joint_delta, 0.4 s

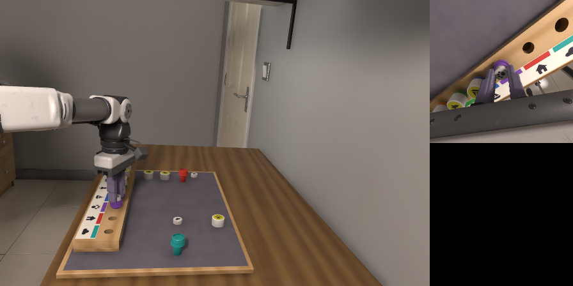R joints 77 104 -90 133 -80 80 -85, 588 -61 75, 2 0 -100, -64 -77 -1, 21. Torso joints 601. Base. Camera 478 -851 459, 41 87 -28, 91 -41 9

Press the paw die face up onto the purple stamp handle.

R501503506499508504498479 B500500500
